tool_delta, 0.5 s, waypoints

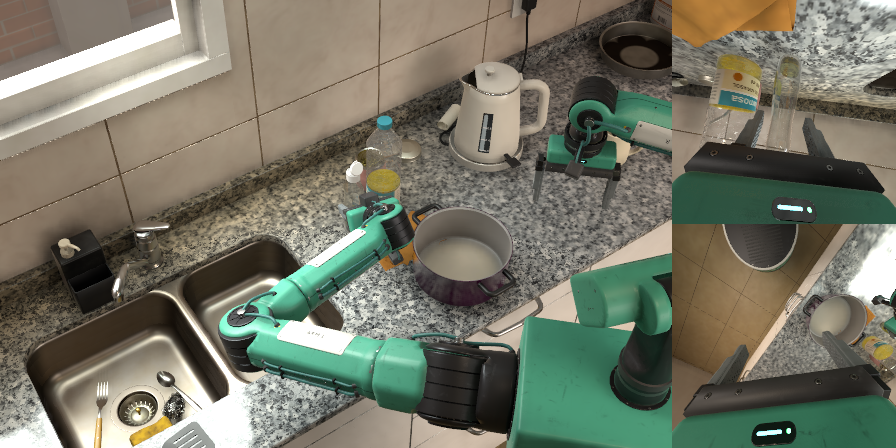R 392 1117 1119, 0 100 0, -98 0 21, 110. L 13 1371 1358, -33 50 80, -92 0 -38, 58. Camera 2372, -2 72 69, 100 2 0

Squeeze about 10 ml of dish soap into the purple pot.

R500500500500500500500 L500500535499499499500
